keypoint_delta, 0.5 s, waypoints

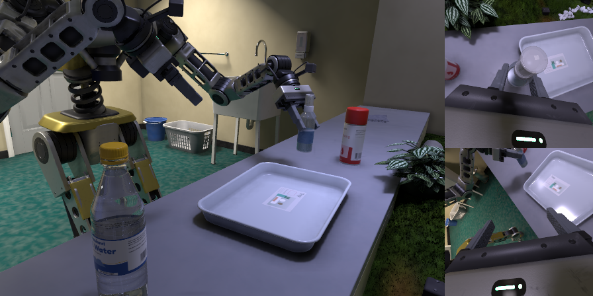R -78 59 647, 51 63 59, 48 36 -80, 110. L 240 180 844, 35 73 -58, -86 0 -52, 42. Camera 321, 1 28 96, 100 -3 0

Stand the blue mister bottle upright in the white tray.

R500500500500500500500500500 L497514372518499507497499502
